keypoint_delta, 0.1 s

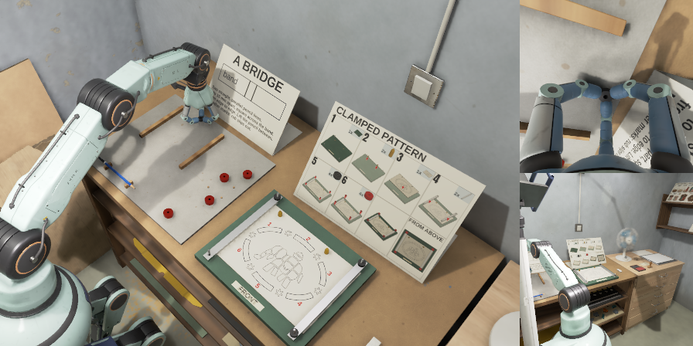R -181 1139 1146, 0 100 1, 85 -1 53, 15, tips 0 -16 132, 13 7 132, -13 7 131. Base. Camera 1147, 1 78 63, 100 -1 0

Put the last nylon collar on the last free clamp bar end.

R500483499512500507488500491t500503499i494496496m506497496 B500500500
